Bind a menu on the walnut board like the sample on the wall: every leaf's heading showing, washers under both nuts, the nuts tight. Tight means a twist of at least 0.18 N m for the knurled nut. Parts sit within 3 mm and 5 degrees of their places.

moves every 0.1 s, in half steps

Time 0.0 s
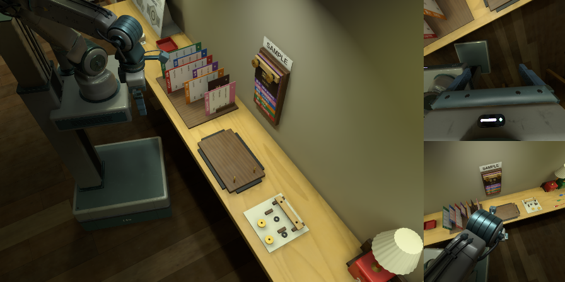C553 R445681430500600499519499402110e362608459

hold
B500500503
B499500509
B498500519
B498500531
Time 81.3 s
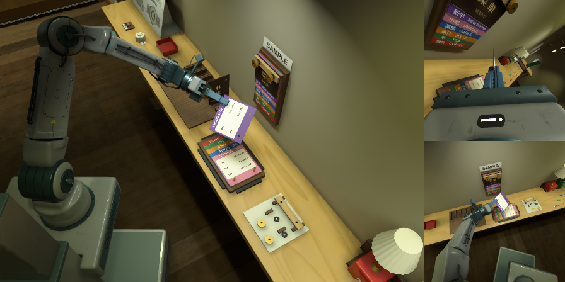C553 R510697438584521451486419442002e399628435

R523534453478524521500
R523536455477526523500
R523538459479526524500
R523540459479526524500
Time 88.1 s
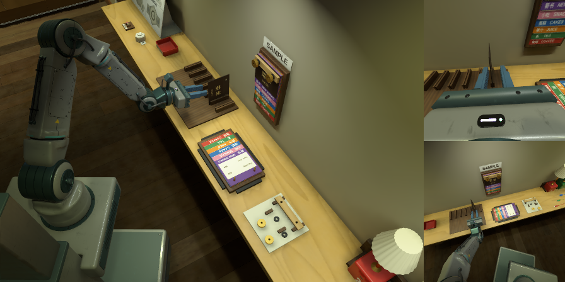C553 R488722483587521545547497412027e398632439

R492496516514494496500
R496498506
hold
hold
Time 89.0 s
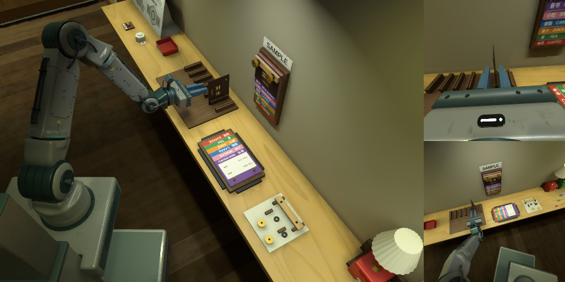C553 R490722486586517548549499413019e400635441

R540506521498500500500
R530506517
R520504510
R508502504
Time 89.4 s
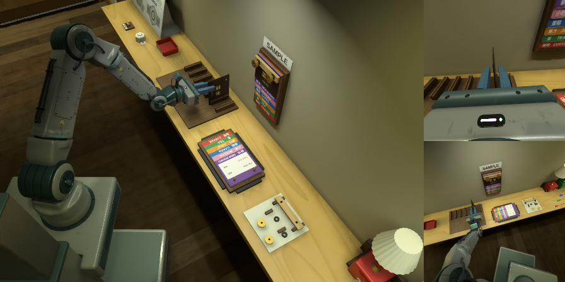C553 R496723490586518548549498413019e403638442

hold
hold
R500500500500500500482
hold
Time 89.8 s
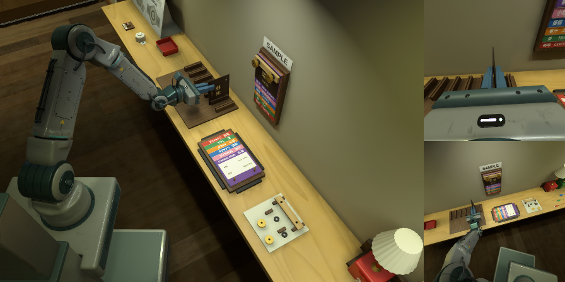C553 R497723490586518548549498413002e403638442

hold
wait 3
R500490500
R500480498
R498460498
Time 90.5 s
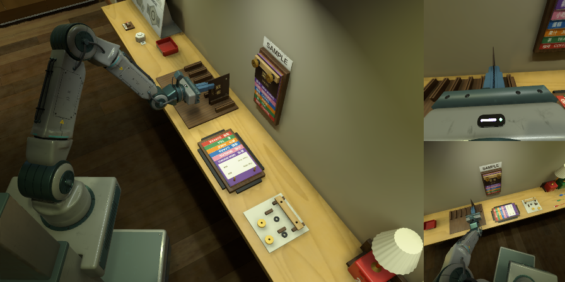C553 R497722490586518548549498413002e403637441

R494446496
R494440496
R494448496
R496468500
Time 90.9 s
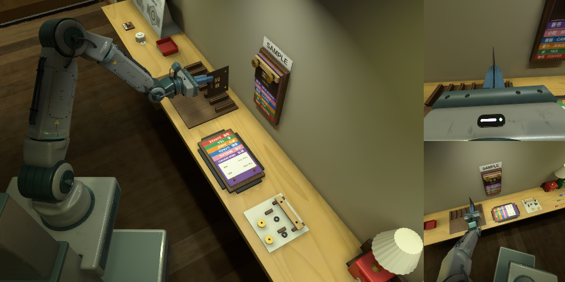C553 R496711489586518548549498413002e400629436

R498488500
hold
hold
R502500492496504500500
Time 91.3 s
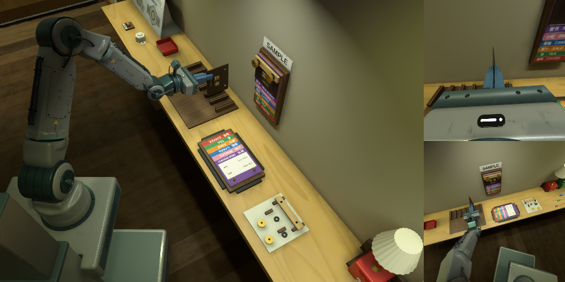C553 R495710489586518548549498413002e400628435

R504500484490508502500
R507498470482514504500
R509498458476518505500
R511500450472522505500
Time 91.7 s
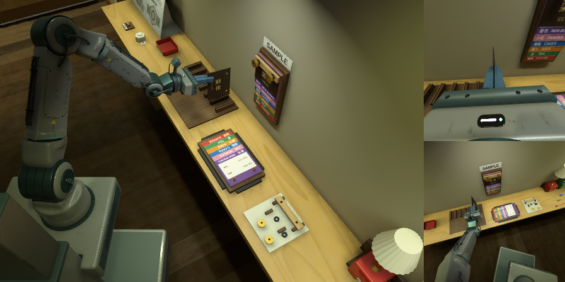C553 R497709484589524538541489410002e396626434

R513500446470526505500
R513500446470526507500
R513500446470526507500e464512515
R513500444468526507500e472516517
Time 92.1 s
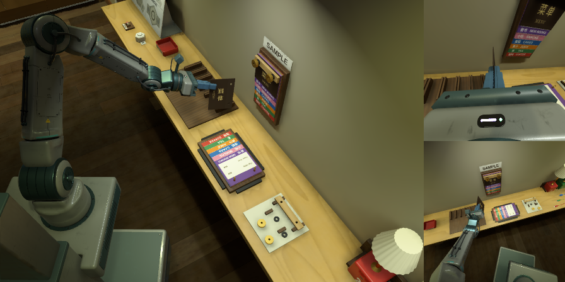C553 R500709473593534516526471408002e389627436

R513500446468526507500
R513500446468526507500
R517504442470526507500
R517508440470526509500
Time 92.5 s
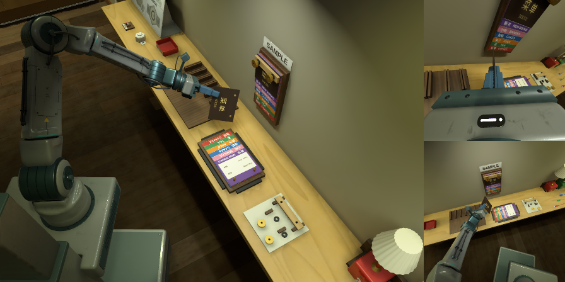C553 R503710462592539491512452413002e388630438

R519508442470526511500
R519510442468524511500
R521512442470524513500
R521514442470524513500
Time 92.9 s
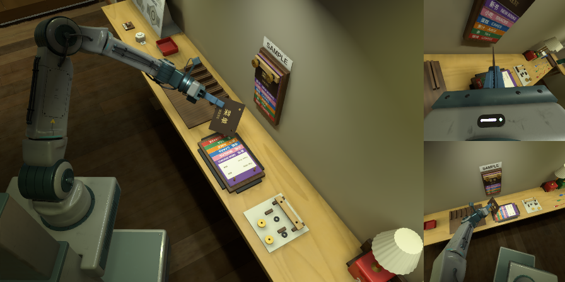C553 R507712450585541467503435424002e398630437

R521514440472524515500
R521516440472524517500
R523516441472524517500
R525520441472524517500e554536511
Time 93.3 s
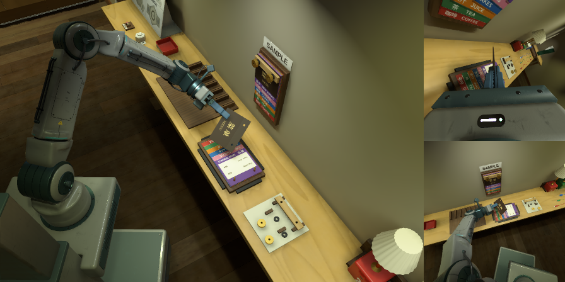C553 R511715438573541446499421439002e409634437

R525522443474524519500e554540511
R525524441474524519500
R527524441474524519500
R527526441474524521500
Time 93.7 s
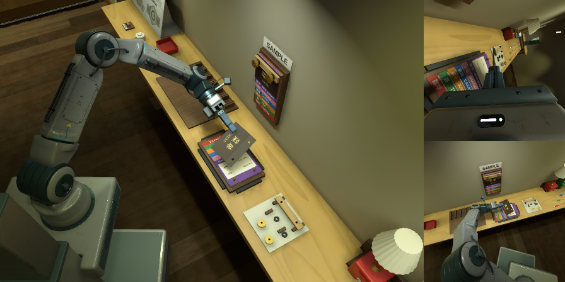C553 R516719426557538427501411455002e420643439

R527524443474524521500
R527530449474524519500
R527534459474522519500
R524540479478518518500
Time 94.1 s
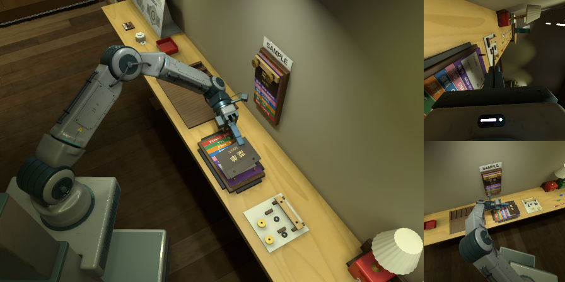C553 R522725416538530413509405471002e434655439

R518538494484514514500
R510526502490508506500
R502512502496504502500
R500500500
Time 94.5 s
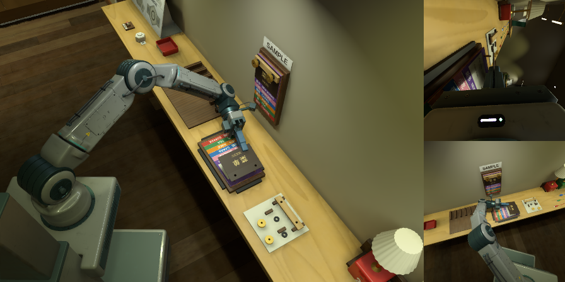C553 R524731416530525408513403478002e441666439

hold
hold
hold
R498502500
R500506498
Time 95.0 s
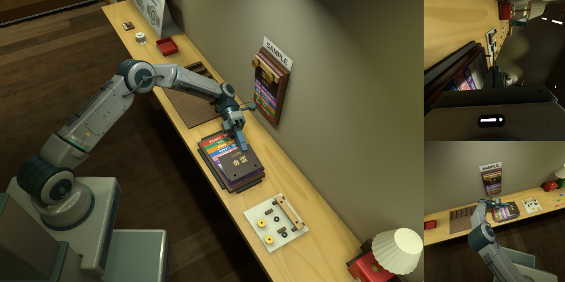C553 R524731416530525408513403478002e441666439

R500510498
R500510498
R498512500e500510504
R498512500502500502500e500508504
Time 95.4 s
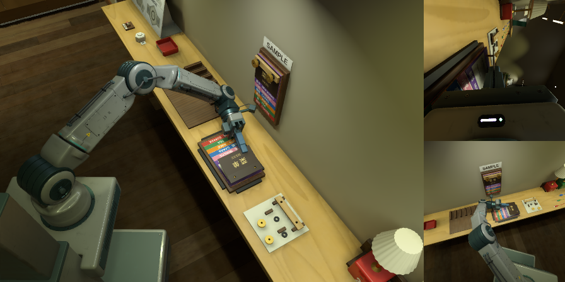C553 R524733415530525408513403478002e441667439

R500510500e500506502
R502508500504500502500e502500498
hold
R500502500
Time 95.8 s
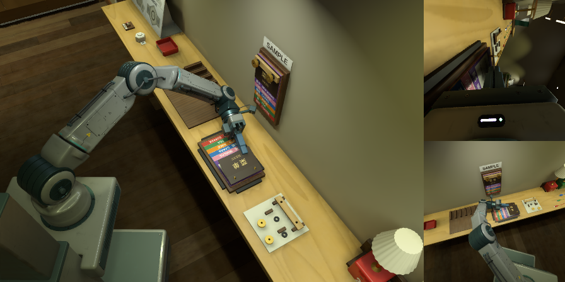C553 R524735415530527409514404476002e441668439

hold
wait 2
R500500500500500500536
hold
hold
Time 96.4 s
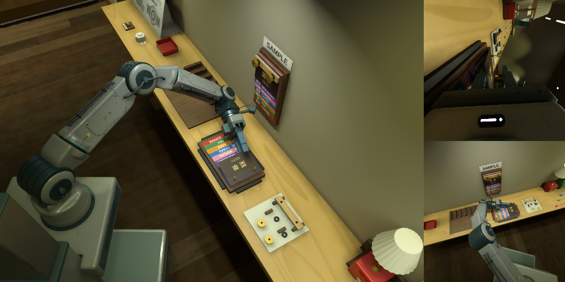C553 R524735415530527409514404476038e441668439

hold
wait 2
R498500504500496500500
R494500510500488500500
R488498520500478500500
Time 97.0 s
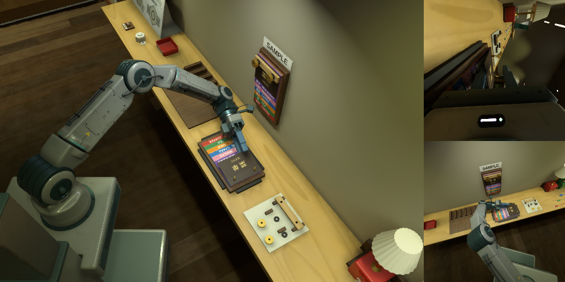C553 R524735417535527410515404477038e440667440

R485498526500470500500
R487496524504472496500
R492496516508482492503
R500492502514496486500
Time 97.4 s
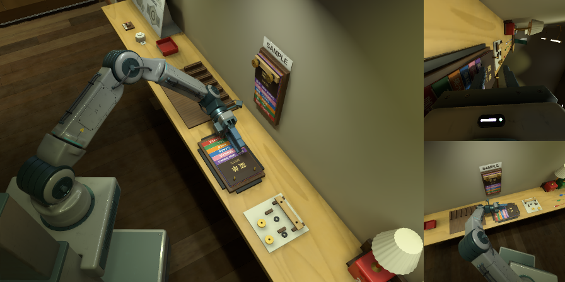C553 R521734421550529418516404476041e432660443

R508490488520510480500
R514488478524518479500
R517488476524522479500e512492488
R514488478525522477500
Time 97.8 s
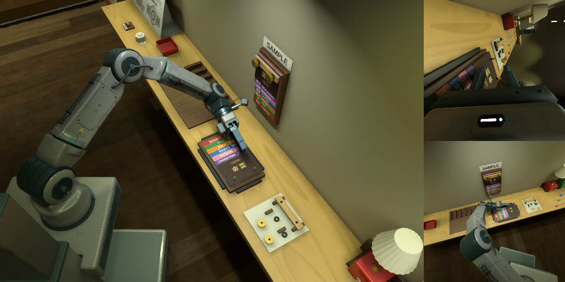C553 R524732417544535417498408460041e433657440

R514490478525522477500
R517490474527522477500
R519490470527522477500
R519492468525522477500
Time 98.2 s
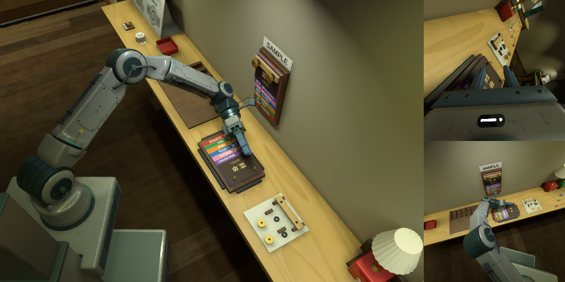C553 R527730412538543418476419446041e436655437

R523494467524522479500
R525496463524520479500e529478461
R527498457527520477500
R529500451527522477500
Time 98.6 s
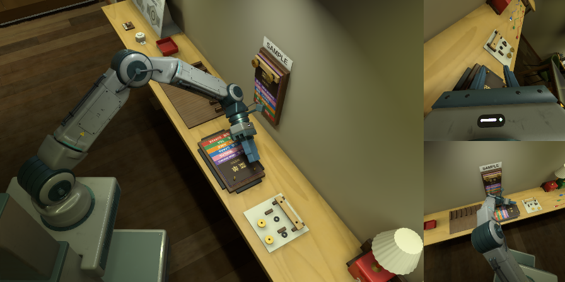C553 R532730404533552421455435438041e442651430

R531502449525522477500e533482457
R533506445525522477500e535484453
R535508441527520477500e537484449
R537510439526520479500e535486445
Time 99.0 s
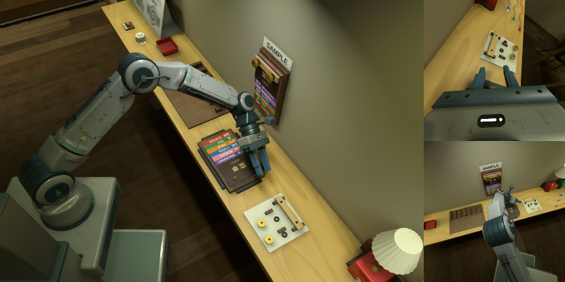C553 R539731393531560426437455437041e448648422

R539510435524520479500e535490445
R542512431525522477500e537492439
R544512431525522477500e535496439
R544514431527522477500e535498439
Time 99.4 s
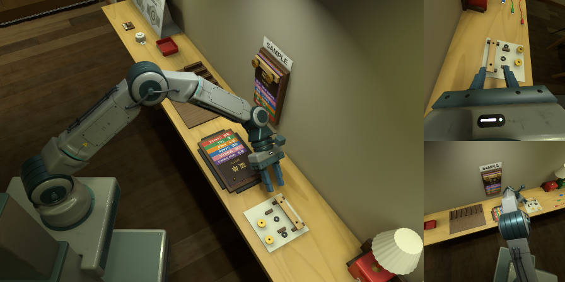C553 R548733379530567432422476442041e456646410

R544514433526520479500e533498435
R537512437522518480500e527498441
R533510445518516482500
R523508463514512486500
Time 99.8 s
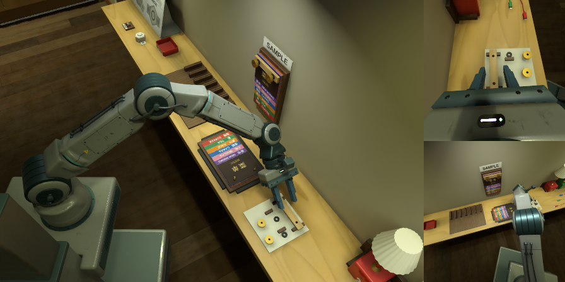C553 R556736367531573439413495451041e462647398

R514504478510508492500
R506500490504502496500e504498484
hold
R500500500
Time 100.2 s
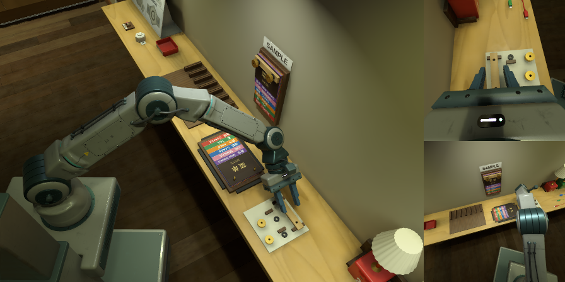C553 R557736365532574441412499452041e463647395

hold
hold
R500510496
R502522494
R504532494
